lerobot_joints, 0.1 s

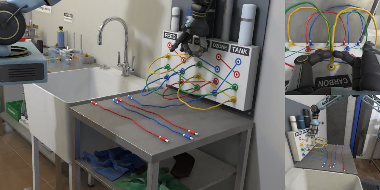R joints 7 50 22 72 -10 59 -94, 877 119 1104, 0 15 -99, -29 95 14, 0, tips 0 -12 158, 30 105 173, 0 10 161, -30 95 177. Torso joints 632. Base. Camera -33 -1335 1436, 40 87 -30, 91 -40 5
{"j1.pos": 7.2, "j2.pos": 49.9, "j3.pos": 22.5, "j4.pos": 72.3, "j5.pos": -9.8, "j6.pos": 59.0, "j7.pos": -94.1, "grip.pos": 0, "thumb_x.pos": 0.0, "thumb_y.pos": -12.5, "thumb_z.pos": 158.3, "index_x.pos": 30.3, "index_y.pos": 104.5, "index_z.pos": 172.5, "middle_x.pos": 0.0, "middle_y.pos": 10.1, "middle_z.pos": 160.8, "ring_x.pos": -30.3, "ring_y.pos": 94.9, "ring_z.pos": 176.5, "t1.pos": 631.6, "forward.pos": 0.0, "left.pos": 0.0, "turn_left.pos": 0.0}

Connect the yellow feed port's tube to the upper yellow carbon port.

{"j1.pos": 6.9, "j2.pos": 50.7, "j3.pos": 22.4, "j4.pos": 70.8, "j5.pos": -9.9, "j6.pos": 59.6, "j7.pos": -94.1, "grip.pos": 0, "thumb_x.pos": 0.0, "thumb_y.pos": 8.8, "thumb_z.pos": 142.7, "index_x.pos": 30.3, "index_y.pos": 108.6, "index_z.pos": 169.4, "middle_x.pos": 0.0, "middle_y.pos": -23.2, "middle_z.pos": 134.1, "ring_x.pos": -30.3, "ring_y.pos": 94.8, "ring_z.pos": 176.6, "t1.pos": 631.6, "forward.pos": 0.1, "left.pos": 0.0, "turn_left.pos": 0.0}
